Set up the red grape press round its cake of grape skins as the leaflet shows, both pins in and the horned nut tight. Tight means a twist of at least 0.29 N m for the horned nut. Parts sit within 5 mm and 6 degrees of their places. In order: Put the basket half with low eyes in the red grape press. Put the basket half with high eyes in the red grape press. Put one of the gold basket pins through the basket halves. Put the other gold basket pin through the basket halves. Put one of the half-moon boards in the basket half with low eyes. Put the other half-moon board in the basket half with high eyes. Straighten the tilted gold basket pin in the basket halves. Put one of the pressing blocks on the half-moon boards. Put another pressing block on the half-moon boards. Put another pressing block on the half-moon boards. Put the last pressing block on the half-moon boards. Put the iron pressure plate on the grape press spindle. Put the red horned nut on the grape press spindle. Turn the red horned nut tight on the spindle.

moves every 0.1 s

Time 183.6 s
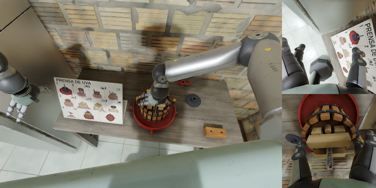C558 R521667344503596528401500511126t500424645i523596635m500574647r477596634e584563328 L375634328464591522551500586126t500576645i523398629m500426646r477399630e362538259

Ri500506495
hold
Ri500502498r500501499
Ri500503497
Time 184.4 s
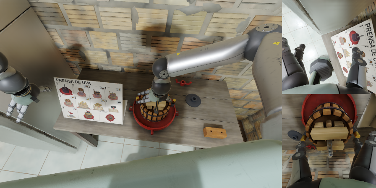C558 R522657344504596529400502507126t500424645i523602630m500574647r477601631e585558328 L375634327464591522551500586126t500576645i523398629m500426646r477399630e362539259

R518467498499484493500i500502498e506462500
R533486497498476489500e517477494
R543501497497470487500e524491491
R547509497497469487500e529500488
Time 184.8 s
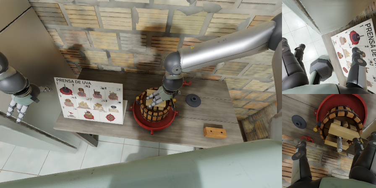C558 R537652344509595529407518469126t500424645i523603629m500574647r477601631e593547326 L375634328464591522551500586126t500576645i523398629m500426646r477399630e362538259

R549512497497469486500e531506485
R548513496496470486500e529506484
R549514498495469486500e528502484
R547514505495469486500e527506482
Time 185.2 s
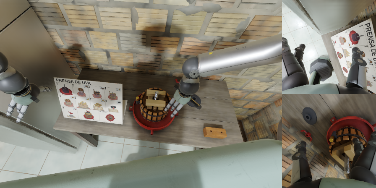C558 R558658344516595528436532430126t500424645i523603629m500574647r477601631e606548318 L375634328464591522551500586126t500576645i523398629m500426646r477399630e361539259

R546514512494469486500e527513481
R544515519494470486500e522515483
R542515526494469486500e516513487
R540516530493469486500e508510493
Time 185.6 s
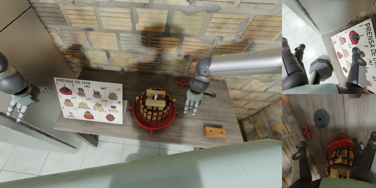C558 R577665354523593528482532407126t500424645i523603629m500574647r477601631e615554311 L375634328463590522551500586126t500576645i523398629m500426646r477399630e361538259

R538515534492470486500e500507500
R535514536492470486500e496509503
R533518535491470486500
R530524532491470487500e486514510
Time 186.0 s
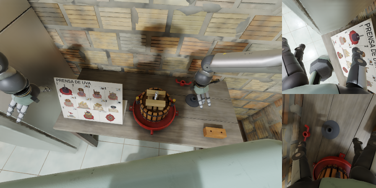C558 R593673369531591527530517406126t500424645i523603629m500574647r477601631e614558312 L375634328463591522551500586126t500576645i523398629m500426646r477399630e361539259

R525533527491472488500e482523511
R517543518492477490500e479532510
R509545509495483493500e479535507
R503540502497489496500
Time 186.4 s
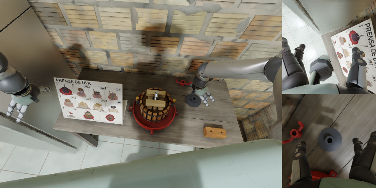C558 R600692376534590526559501419126t500424645i523603629m500574647r477601631e606569315 L375634327463590522551500586126t500576645i523398629m500426646r477399630e361539259

R500528499499494498500
R498511498500497499500
hold
hold
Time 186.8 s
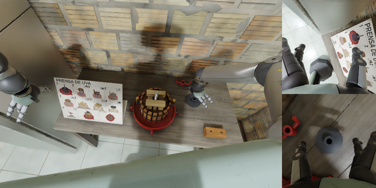C558 R599697376535590527562500422126t500424645i523603629m500574647r477601630e603574316 L375635327463591522551500586126t500576645i523398629m500426646r477399630e361539259

hold
R499511499t500503500m500497500r500501499
R497522499t500505500m500495500
R497524498m500496499
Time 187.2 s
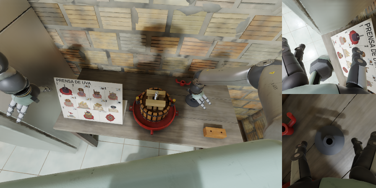C558 R598703376535590527562500421123t500428646i523603629m500570647r477601631e600578316 L375634328463591522551500586126t500576645i523398629m500426646r477399630e361539259

R498519499t500503499m500497499r500502498
R500516499t500503499m500497499
R500512499t500503500m500496500
R500506498t500504500m500495500
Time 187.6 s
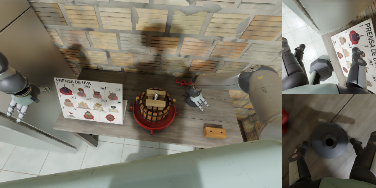C558 R598710376535590527562500421115t500432645i523603629m500565647r477600631e595584316 L375635327463591522551500586126t500576645i523398629m500426646r477399630e361539259

Rt500504500m500495500
Rm500495500
Rt500503500m500495500
Rt500503500m500495500
Rt500503500m500495500
Rt500503500m500495500
Rt500503500m500495500
Rt500504499m500495500
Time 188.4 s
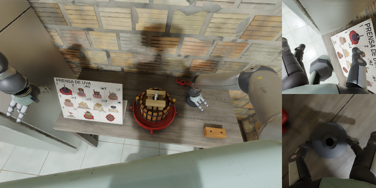C558 R598710376535590527562500421096t500440645i523603629m500553647r477600631e595584316 L375635327463591522551500586126t500576645i523398629m500426646r477399630e361539259

Rm500495500
Rt500504500m500495500
Rt500504500m500495500
Rt500504500m500495500
Rt500505500m500495500
Rt500505500m500495500
Rt500505500m500495500
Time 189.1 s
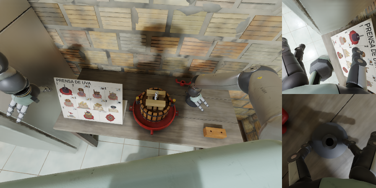C558 R598710376535590527562500421079t500447645i523603629m500544646r477600631e595584316 L375635327463591522551500586126t500576645i523398629m500426646r477399630e361539259

Rt500505500m500495500
Rt500505500m500495500
Rt500504500m500495500
Rt500504500m500495500
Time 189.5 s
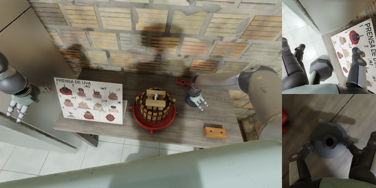C558 R598710376535590527562500421069t500452645i523603629m500538647r477600631e595584316 L375635327463591522551500586126t500576645i523398629m500426646r477399630e361539259

Rt500504500m500495500
Rt500504500m500495500
Rt500505500m500495500
Rt500505500m500495500
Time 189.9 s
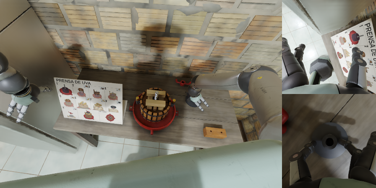C558 R598710376535590527562500421059t500456645i523603629m500533647r477600631e595584316 L375635327463591522551500586126t500576645i523398629m500426646r477399630e361539259

Rt500505500m500495500
Rt500505500m500495500
Rt500505500m500495500
Rt500505500m500501500
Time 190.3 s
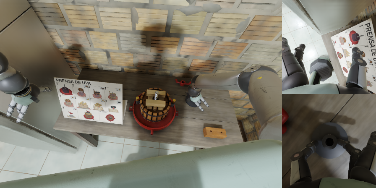C558 R598710376535590527562500421049t500461645i523603629m500528647r477600631e595584316 L375634328463591522551500586126t500576645i523398629m500426646r477399630e361539259

Rt500505500m500501500
Rt500505500
Rt500505500
Rt500505500
Rt500505500
Rt500505500
Rt500505500
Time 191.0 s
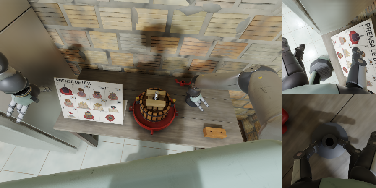C558 R598710376535590527562500421042t500470645i523603629m500530647r477601631e595584316 L375635328463591522551500586126t500576645i523398629m500426646r477399630e361539259

Rt500505500
Rt500505500
Rt500503499m500495499
Rt500513496i500496504m500479494r500499500
Rt500522491i500494505m500465486r500497503
Rt500526489i500494505m500461482r500494505
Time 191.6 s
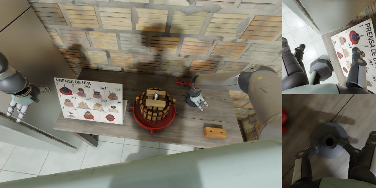C558 R598710376535590527562500421034t500475645i523600632m500527646r477598633e595584316 L375635327463591522551500586126t500576645i523398629m500426646r477399630e361539259

Ri500494505r500494504
Rt500526489i500494505m500461482r500494505
R500498499i500493505r500495504
R500491499r500493504
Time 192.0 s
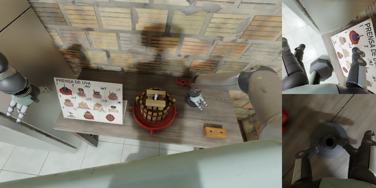C558 R598710376535590527562500421034t500475644i523593638m500527646r477592638e595584316 L375634327463591522551500586126t500576645i523398629m500426646r477399630e361539259

R500481499r500496502
R496467499501498500500i500496503r500499500
R489455495501497500500i500495503 L500499498
R479452492500496500500
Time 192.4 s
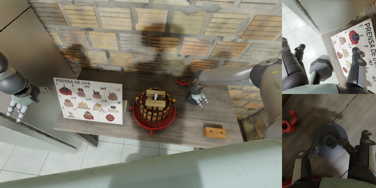C558 R596698375534590528564500423034t500475644i523587641m500527646r477584643e602575315 L375634327463590522551500586126t500576645i523398629m500426646r477399630e361539258

R472453491500494500500i500499500
R468456490500493500500i500499500
R466458489500493500500i500498501e499479505
R464460489499492500500i500496502e496481506
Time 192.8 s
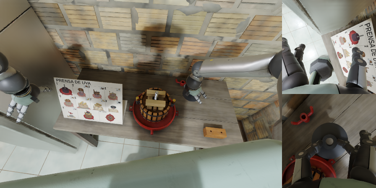C558 R583679371531590532571501430034t500475644i523584642m500527646r477584643e607564316 L375634327463590522551500586126t500576645i523398629m500426646r477399630e361539259

R463460488499492500500e494481507
R463461488500492500500
R463462488500492500500i500497501
R462462488500492500500
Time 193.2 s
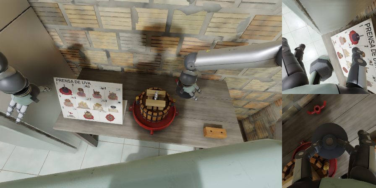C558 R567663367526590535580500440034t500475644i523581644m500527646r477584643e605556318 L375634327463590522551500586126t500576645i523398629m500426646r477399630e361538259

R462462488500492500500
R461463487500492499500i500498501e477478514 Le501500502
R461463487500492499500e469469516
R462464488499492500500e468463513
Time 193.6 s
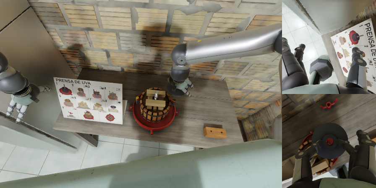C558 R550648361522590539587500450034t500475644i523578645m500527646r477584643e596546323 L375634327463591522551500586126t500576645i523398629m500426646r477399630e361538259

R461464488499492500500e466461510
R461466486500492500500e465464507
R461470486500491500500e462468505
R463488487500491500500e462478505
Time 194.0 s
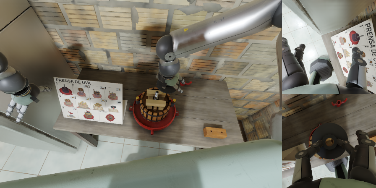C558 R532634356517590541592500462034t500475644i523577645m500527646r477584643e581530327 L375634327463591522551500586126t500576645i523398629m500426646r477399630e362538259

R467509489500491500500e465496507
R481524492499493500500e478516508
R494526497e493526507
R502517499500499501500
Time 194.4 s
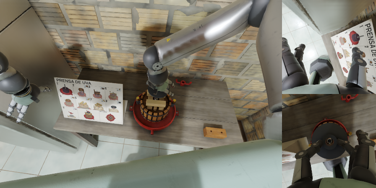C558 R523643354513590542596499471034t500475644i523577645m500527646r477584643e572535330 L376635328464591522551500586126t500576645i523398629m500426646r477399630e362539259

R503505498
hold
hold
R500497498
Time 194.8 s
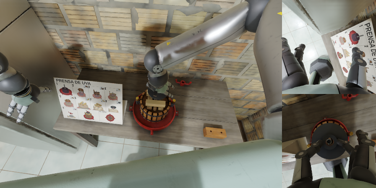C558 R522645353512590542596500471034t500475644i523577645m500527646r477584643e572536330 L375635327463590522551500586126t500576645i523398629m500426646r477399630e361539259

hold
R500499499501500499500
R499500498503500498500
R498501497503500497500
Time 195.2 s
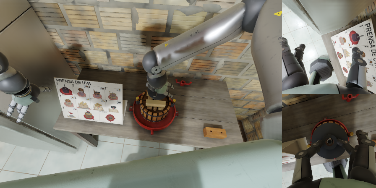C558 R522646353514589544596499471034t500475644i523577645m500527646r477584643e569537330 L375635327463591522551500586126t500576645i523398629m500426646r477399630e362539259

R499502497502500498500
R499503497
R501505498
R502509498
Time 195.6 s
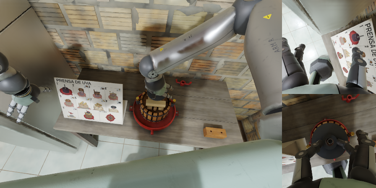C558 R522648353515588545596498471034t500475644i523577645m500527646r477584643e567539331 L375635327464591522551500586126t500576645i523398629m500426646r477399630e362539259

R501514498
R501517499
R501518498
R501515498
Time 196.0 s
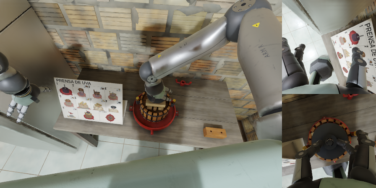C558 R522656353515588545596498471034t500475644i523577645m500527646r477584643e565545332 L375635327464591522551500586126t500576645i523398629m500426646r477399630e362539259

R501511498
R501506498
hold
hold
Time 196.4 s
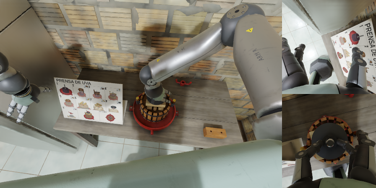C558 R521660353515588545596498471034t500475644i523577645m500527646r477584643e565548332 L375635327464591522551500586126t500576645i523398629m500426646r477399630e362539259

hold
R501497499
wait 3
R501500499t500523491m500464485r500505497
Rt500511497m500483495r500502499
Rt500499500m500500501r500499500
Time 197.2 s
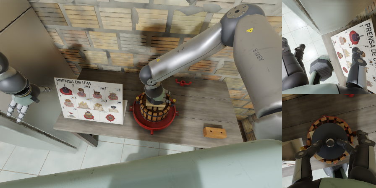C558 R521660353515588545596498471034t500475644i523577645m500527646r477585642e565548332 L375635328464591522551500586126t500576645i523398629m500426646r477399630e362539259

Rm500501500r500498501
Rt500499500
Rt500499500m500500499
Rt500497500i500505498m500501500r500504498
Rt500492500i500508496m500505500r500506497
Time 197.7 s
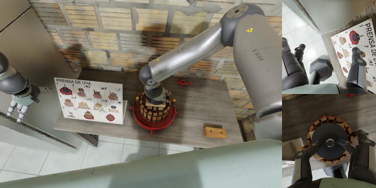C558 R522660353515588545596498471040t500472645i523580644m500530647r477586642e565548332 L375635328464591522551500586126t500576645i523398629m500426646r477399630e362539259

Rt500488500i500514492m500509500r500511493
R501499499t500490500i500516489m500507500r500511492
Rt500494500i500513491m500503500r500508494
Ri500511492r500504497
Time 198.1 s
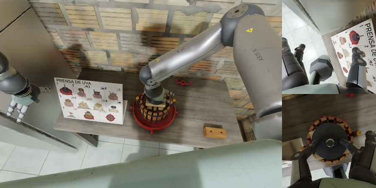C558 R521660353515588545596498471057t500462645i523596634m500537647r477596635e565548332 L375635328464591522551500586126t500576645i523398629m500426646r477399630e362539259

Rr500505496
Ri500504496r500506495
Ri500502498
Rr500503497
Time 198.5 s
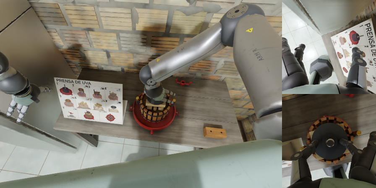C558 R521660353515588545596498471057t500462645i523602629m500537647r477601630e565548332 L375635328464591522551500586126t500576645i523398629m500426646r477399630e362539259

Rr500502498
R501490499
R501477499r500503497
R504464499500501500500
R508455499499504500500
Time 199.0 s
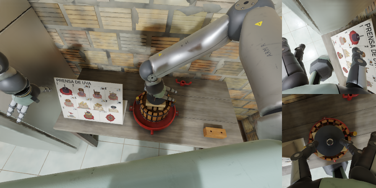C558 R522651353516588545596498471057t500462645i523603629m500537647r477600631e567542331 L375635327464591522551500586126t500576645i523398629m500426646r477399630e362539259

R522463501499510501500
R541479503498517502500
R552494504497521503500e541494490
R555502504498521503500
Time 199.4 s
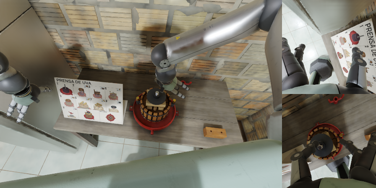C558 R537641355522590538587500450057t500462645i523603629m500537647r477600631e581534328 L375635328464591522551500586126t500576645i523398629m500426646r477399630e362539260

R555507505499522501500
R552511504499521500500
R542514502499518500500
R532517501500514500500
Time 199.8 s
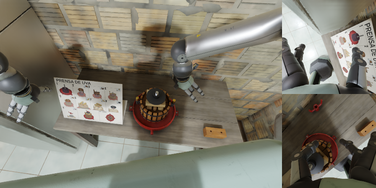C558 R559645357531591528568500426057t500462645i523603629m500537647r477600631e594538324 L375635328463591522551500586126t500576645i523398629m500426646r477399630e361539259

R519512501500508500500
R507505500
hold
hold
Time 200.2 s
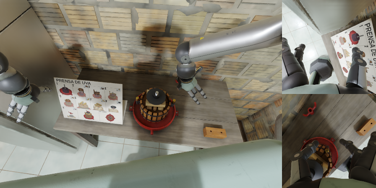C558 R564649357533591526562500422057t500462645i523603629m500537647r477600631e597540323 L375635328463591522551500586126t500576645i523398629m500426646r477399630e361539259

hold
R501499499 B502496503
B506485511
B511472522
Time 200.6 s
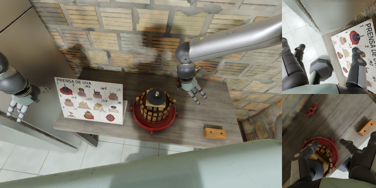C558 R564648358533591526562500422057t500462645i523603629m500537647r477600631e598540324 L376635328464591522551500586126t500576645i523398629m500426646r477399630e363539261

R505501501500500500500 B516461530
R506502501 B521452536
B523447540
B524445542
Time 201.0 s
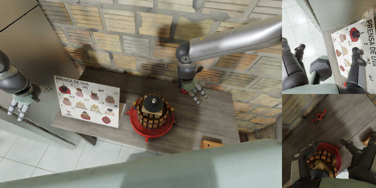C558 R564649358533591526562500422057t500462645i523603629m500537647r477600631e597540323 L376634328463590522551500586126t500576645i523398629m500426646r477399630e362538261

B523448541
B521453538
B517460532
B512471522
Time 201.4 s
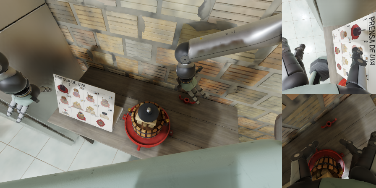C558 R563649357533591526562500422057t500462645i523603629m500537647r477600631e595540322 L375635327463590522551500586126t500576645i523398629m500426646r477399630e361539259

B507484512
hold
hold
hold
